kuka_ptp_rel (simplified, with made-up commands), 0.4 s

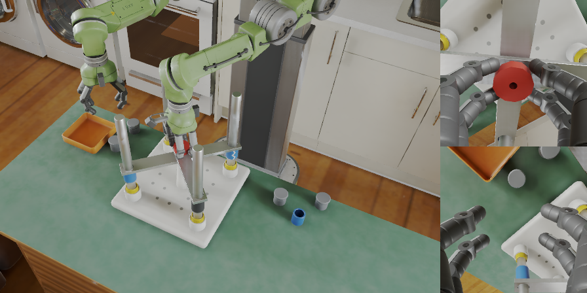R joints 8 -5 84 19 139 120 -5, 544 -262 219, 0 0 -100, -71 70 0, 58, tips 18 -37 146, 18 37 147, -18 37 147, -18 -37 146. L joints -22 15 59 19 142 114 -146, 565 -3 190, 0 0 -100, -65 -76 0, 30, tips 19 23 146, 18 -23 146, -18 -22 146, -18 23 146. Torso joints 848. Base. Camera 1264 419 1081, -62 -27 -74, -44 90 4

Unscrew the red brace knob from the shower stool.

R: PTP_REL {A1 0.04, A2 -0.13, A3 0.11, A4 0.05, A5 0.01, A6 0.02, A7 -0.04}
R: GRIP(58.2)
L: PTP_REL {A1 -0.35, A2 0.13, A3 -4.90, A4 7.47, A5 -2.62, A6 3.84, A7 43.00}
L: GRIP(7.6)
L: SET_thumb({thumb_x 0.5, thumb_y -8.5, thumb_z -3.1})
L: SET_index({index_x 0.0, index_y 12.9, index_z -5.2})
L: SET_middle({middle_x 0.0, middle_y 12.5, middle_z -5.3})
L: SET_ring({ring_x 0.0, ring_y -13.3, ring_z -5.6})
